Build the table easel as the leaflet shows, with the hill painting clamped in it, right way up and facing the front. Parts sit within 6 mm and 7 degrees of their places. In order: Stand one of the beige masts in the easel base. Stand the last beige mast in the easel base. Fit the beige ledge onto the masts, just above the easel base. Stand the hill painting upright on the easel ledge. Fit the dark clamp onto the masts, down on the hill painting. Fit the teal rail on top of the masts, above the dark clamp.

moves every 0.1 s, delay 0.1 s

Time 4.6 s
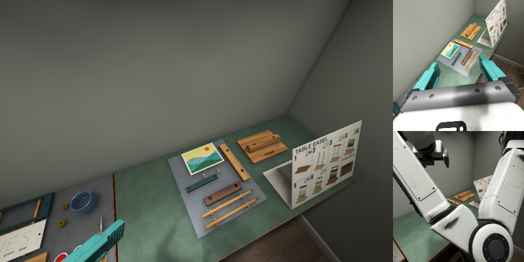C547 R483561257538555574590497456094e486593168

B545454511
B545454511
B545455511
B545456511
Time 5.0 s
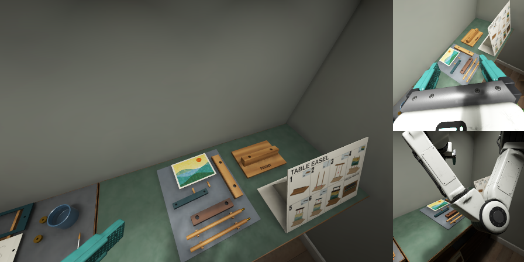C547 R483561257538555574590497456094e486592168

B544457511
B542458511
B539460510
B537463509
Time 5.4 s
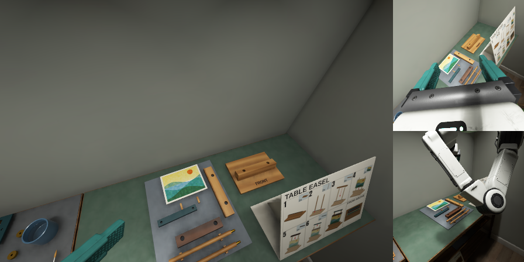C547 R483561257538555574590497456094e486592167

B534466508
B531469508
B528472507
B524475506
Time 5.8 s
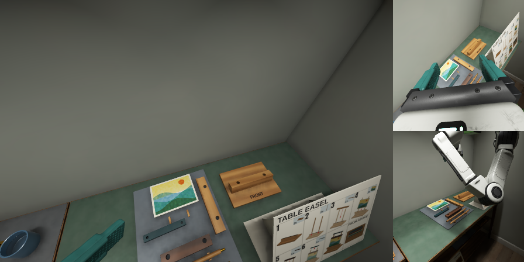C547 R483561257538555574590497456094e486592168

B520479505
B517484504
B512488503
B508492502
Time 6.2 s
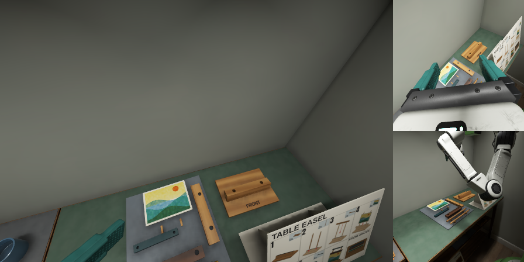C548 R483561257538556574590497456094e486592167

hold
hold
hold
hold
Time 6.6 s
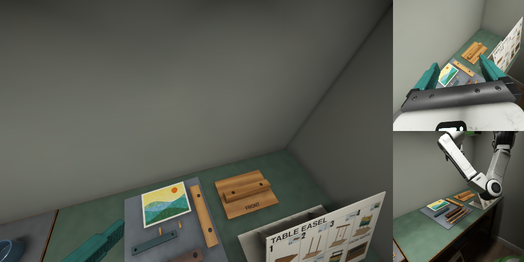C547 R483561257538555574590497456094e486593168

hold
hold
R503507506498501503460
R506516513495503506460
R509529519490505512460
